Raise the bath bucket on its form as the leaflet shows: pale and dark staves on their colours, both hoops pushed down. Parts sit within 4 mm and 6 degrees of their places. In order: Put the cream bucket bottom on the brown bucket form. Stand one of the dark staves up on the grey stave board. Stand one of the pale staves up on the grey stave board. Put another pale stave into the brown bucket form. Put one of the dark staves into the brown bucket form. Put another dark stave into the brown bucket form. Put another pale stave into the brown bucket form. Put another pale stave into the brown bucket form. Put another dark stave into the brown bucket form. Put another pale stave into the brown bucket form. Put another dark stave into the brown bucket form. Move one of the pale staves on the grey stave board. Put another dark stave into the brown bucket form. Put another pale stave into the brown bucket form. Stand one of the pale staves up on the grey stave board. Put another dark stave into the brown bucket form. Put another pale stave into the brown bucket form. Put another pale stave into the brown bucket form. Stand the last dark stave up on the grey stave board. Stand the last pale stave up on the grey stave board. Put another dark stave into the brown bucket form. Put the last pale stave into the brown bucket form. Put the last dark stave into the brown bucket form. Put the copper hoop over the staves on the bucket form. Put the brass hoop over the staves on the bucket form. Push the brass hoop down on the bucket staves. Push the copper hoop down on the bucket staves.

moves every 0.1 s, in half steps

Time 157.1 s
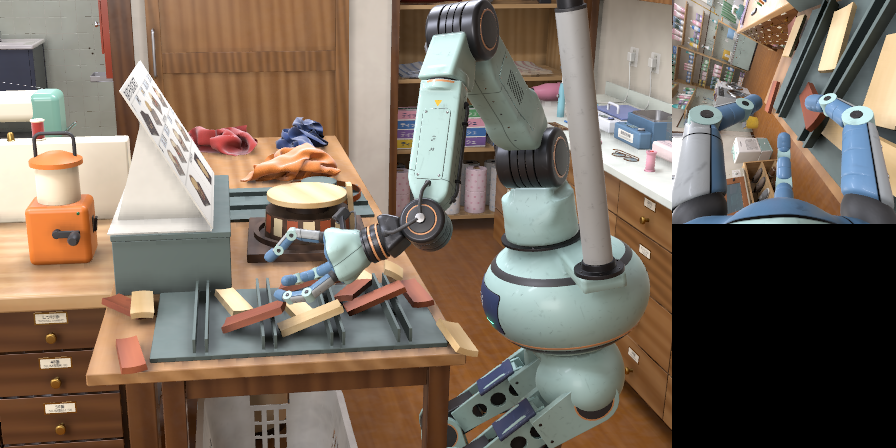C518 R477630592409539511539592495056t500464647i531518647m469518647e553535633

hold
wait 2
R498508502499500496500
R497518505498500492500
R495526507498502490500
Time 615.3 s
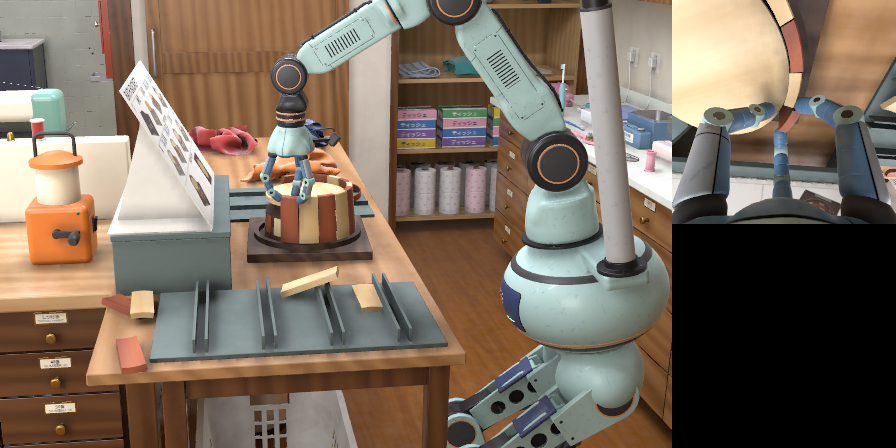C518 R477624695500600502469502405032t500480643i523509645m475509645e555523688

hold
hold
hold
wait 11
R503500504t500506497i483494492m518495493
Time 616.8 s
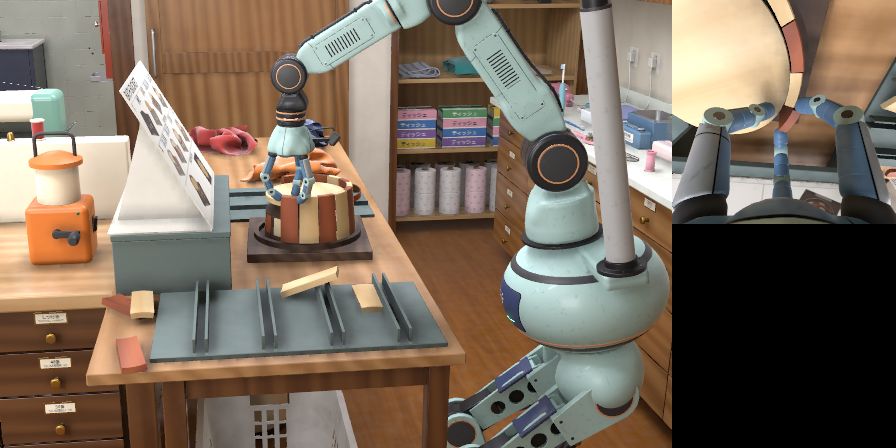C518 R477624695500600502469502405031t500480643i523509645m476509644e555523688

R503500506t500509495i478491489m522491490
R503500506t500503498i485495493m515495494
R502500508t500488504i497502499m502503500
Rt500479507i506507502m494511503
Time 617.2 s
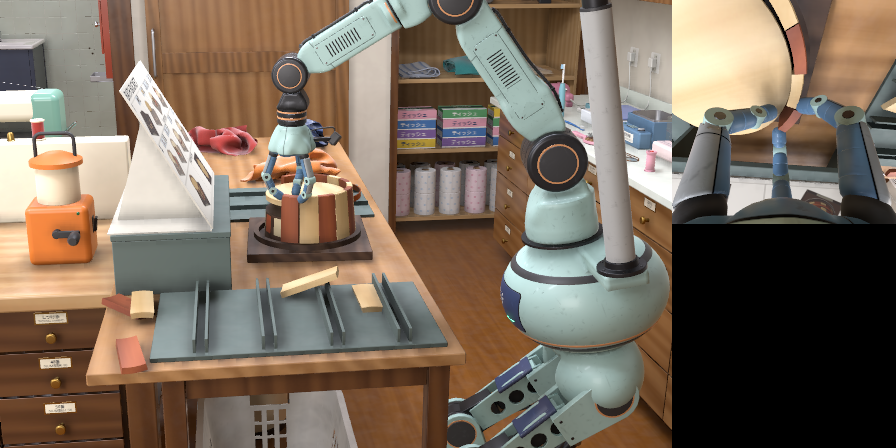C518 R477624696500600502469502405033t500479643i524512645m476508645e556523689

Ri507508502m493512503
R502500502i508506501m493509501
Ri504503500m497504500
R500494500t500499500i501500500m499501500
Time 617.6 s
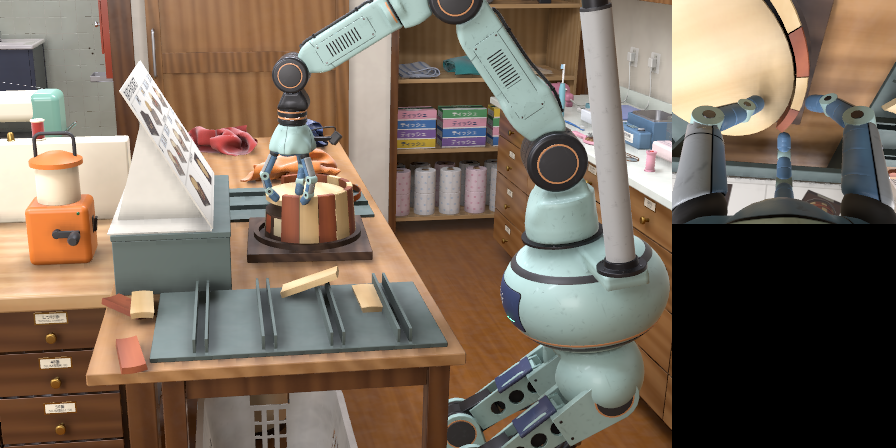C518 R477624697500600502469502405055t500466647i531518646m469518646e556523689

R500486500t500499500
R500472500
R501464496502498500500t500498500i501500500
R506472480510486498500
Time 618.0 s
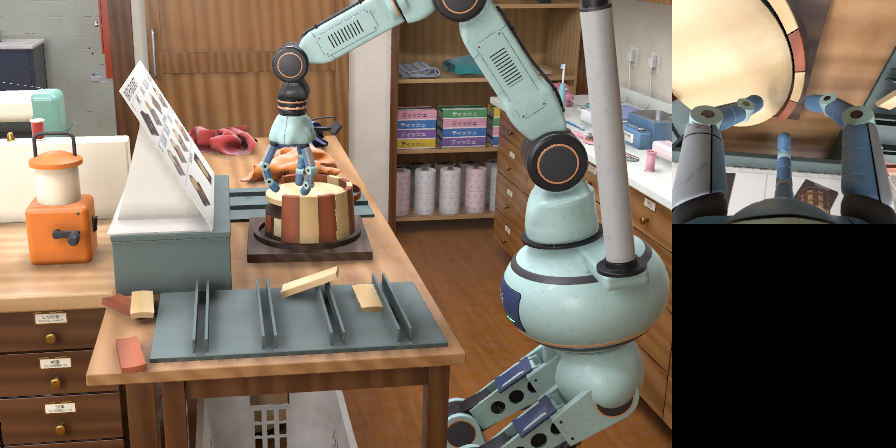C518 R478617695500600505473505404056t500464647i531518647m469518647e558521688

R511484461518470497500t500499500
R519500439529456494500
R524512426538446497500m499500500
R527516419541440500500
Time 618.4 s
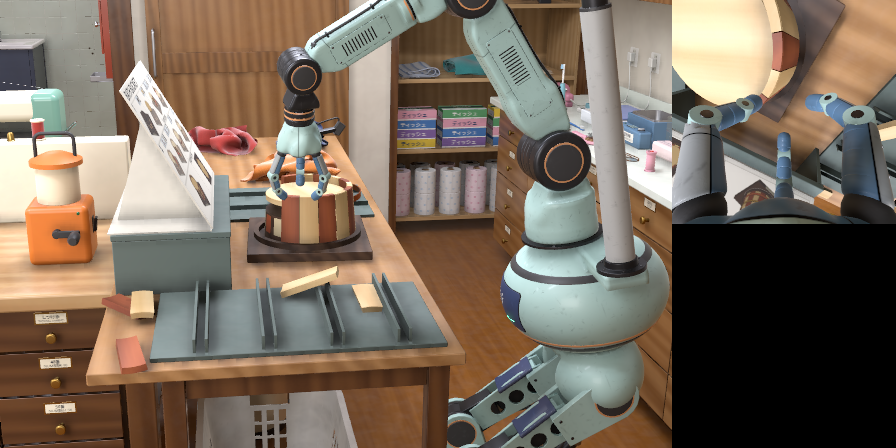C518 R482618683497596527505527404056t500464647i532518647m469518647e560520682

R529516421540440504500
R529518421539440511500
R532518422538440515500
R530518425536440519500
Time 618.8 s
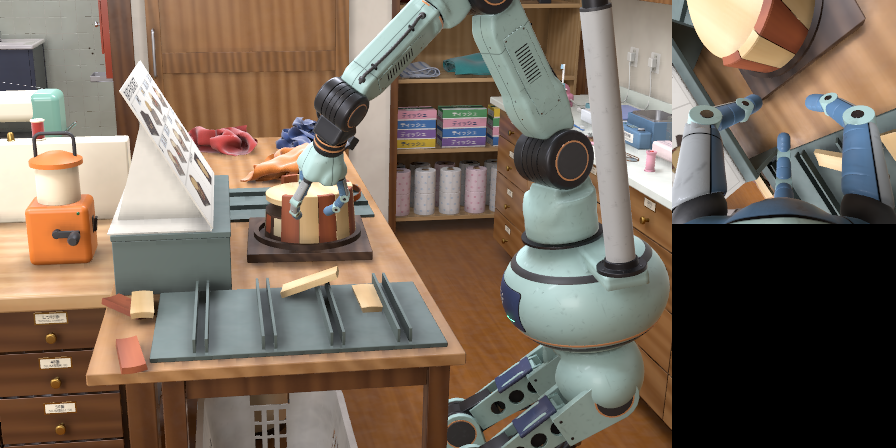C518 R488622667472584547541554427057t500464647i532518647m468518647e566518674

R530518425533440522500
R530518425529440525500
R531518427528440529500
R531520429523440534500
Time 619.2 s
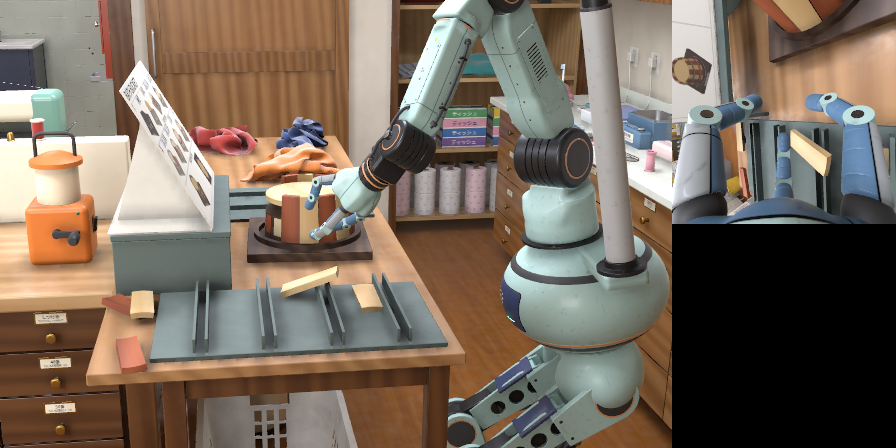C518 R493625651436564543553577464057t500464647i532518647m468518647e569518667

R531518429519440537500
R529518429516440538500
R525518432511442535500
R519518451505458526500
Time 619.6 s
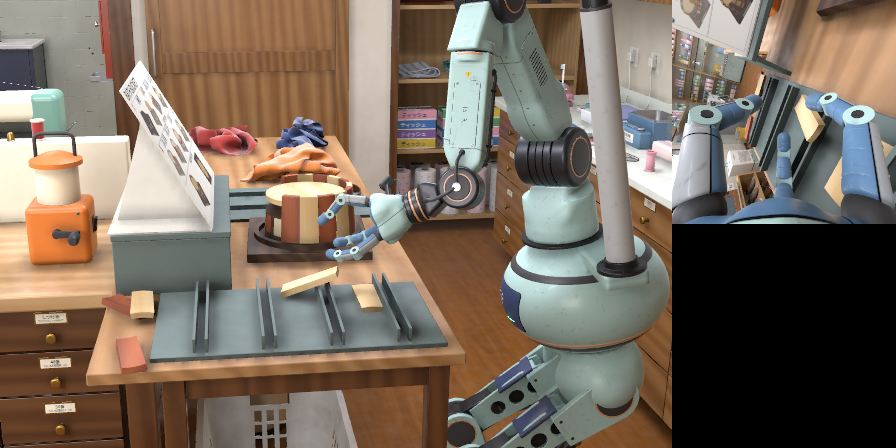C518 R499628635410541515540591493057t500464647i532518647m468518647e567522657

R511514473501476516500
R504510487500488508500
R500506498
hold
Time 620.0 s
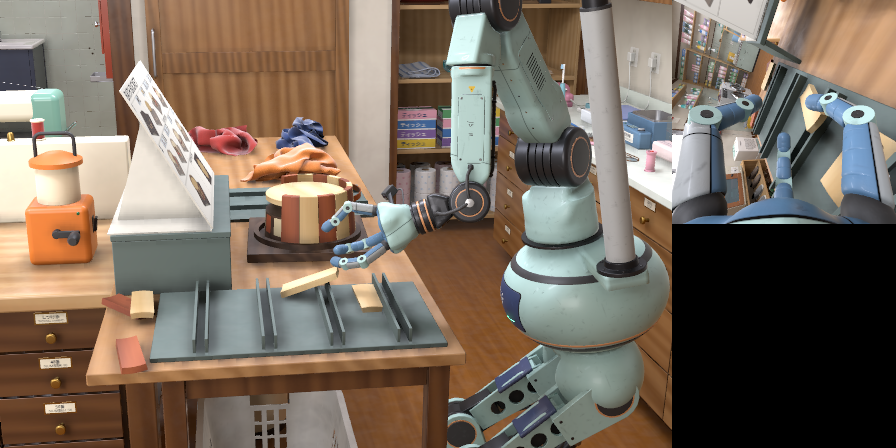C518 R500630633407536508535593496057t500464647i532518647m468518647e565525653

hold
R500500500
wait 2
R498510502502500498500
R499518504501498496500
